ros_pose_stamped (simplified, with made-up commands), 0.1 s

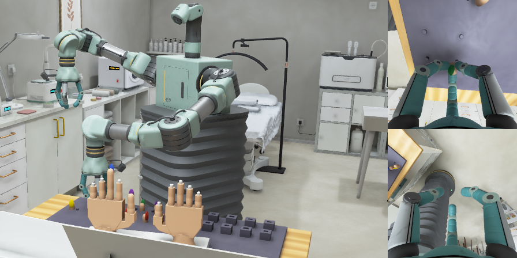R 419 -283 305, 0 1 -100, -61 -79 0, 39, tips 0 -28 146, 24 14 146, -24 14 147. L 506 121 57, 0 0 -100, 30 95 0, 13, tips 0 14 146, 13 -7 146, -13 -8 146. Base. Camera 1232 1550 653, -60 -77 -22, -79 61 4
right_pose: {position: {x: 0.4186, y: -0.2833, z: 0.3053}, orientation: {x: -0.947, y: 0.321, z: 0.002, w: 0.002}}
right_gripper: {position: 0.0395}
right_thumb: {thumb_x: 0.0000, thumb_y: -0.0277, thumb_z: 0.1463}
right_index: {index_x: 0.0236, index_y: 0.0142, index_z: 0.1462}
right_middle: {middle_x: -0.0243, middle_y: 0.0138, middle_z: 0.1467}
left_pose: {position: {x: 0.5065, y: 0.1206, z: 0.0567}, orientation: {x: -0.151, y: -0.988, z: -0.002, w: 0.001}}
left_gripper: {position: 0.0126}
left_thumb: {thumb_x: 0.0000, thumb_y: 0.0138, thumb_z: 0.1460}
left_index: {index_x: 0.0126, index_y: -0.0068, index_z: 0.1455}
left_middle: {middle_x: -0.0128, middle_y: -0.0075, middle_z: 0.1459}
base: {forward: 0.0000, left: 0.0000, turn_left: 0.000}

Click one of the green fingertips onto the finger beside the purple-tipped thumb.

right_pose: {position: {x: 0.4182, y: -0.2832, z: 0.3055}, orientation: {x: -0.947, y: 0.321, z: 0.002, w: 0.002}}
right_thumb: {thumb_x: 0.0000, thumb_y: -0.0269, thumb_z: 0.1463}
right_index: {index_x: 0.0238, index_y: 0.0142, index_z: 0.1461}
right_middle: {middle_x: -0.0244, middle_y: 0.0138, middle_z: 0.1466}
left_pose: {position: {x: 0.5142, y: 0.1544, z: 0.1155}, orientation: {x: -0.070, y: -0.998, z: -0.003, w: 0.002}}
left_gripper: {position: 0.0001}
left_thumb: {thumb_x: 0.0000, thumb_y: -0.0019, thumb_z: 0.1380}
left_index: {index_x: -0.0054, index_y: 0.0033, index_z: 0.1345}
left_middle: {middle_x: 0.0061, middle_y: 0.0037, middle_z: 0.1339}
